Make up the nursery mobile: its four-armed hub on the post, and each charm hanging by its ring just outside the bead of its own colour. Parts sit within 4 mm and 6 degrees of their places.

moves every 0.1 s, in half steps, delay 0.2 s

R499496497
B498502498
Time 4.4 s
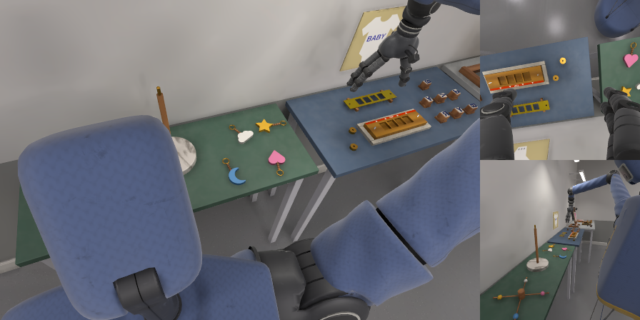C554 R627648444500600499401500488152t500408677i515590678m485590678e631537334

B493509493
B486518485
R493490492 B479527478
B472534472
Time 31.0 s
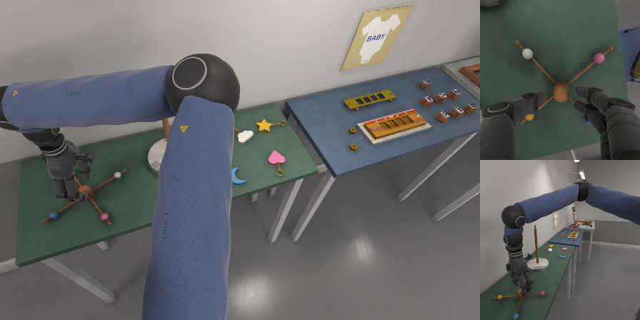C554 R390701368500600500498500400050t500463676i515536678m485536678e489578342

R498512499
hold
R499500497
hold
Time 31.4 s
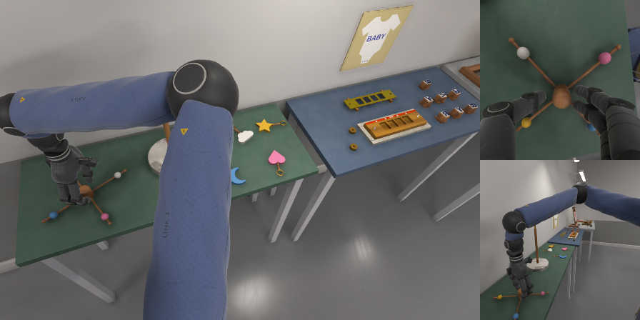C554 R390705369500600500498500400050t500463676i515536678m485536678e489582343

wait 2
Rt500508500i500491500m500491500
Rt500512500i500488500m500488500
Rt500512500i500487500m500487500
Rt500508500
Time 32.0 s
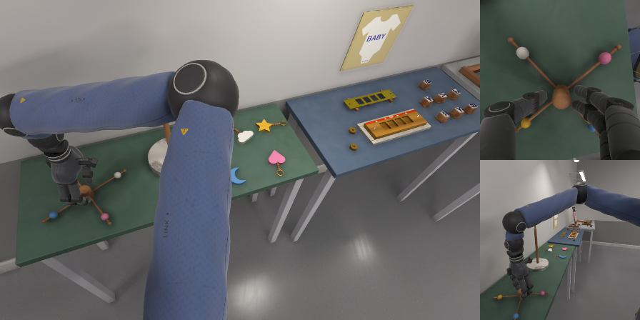C554 R390705368500600500498500400042t500467677i515532678m485532678e489582343

Rt500503499i500496499m500496499
Rt500506498i500496498m500495498
Rt500509496i500494497m500492497
R498490499t500509497e500490500
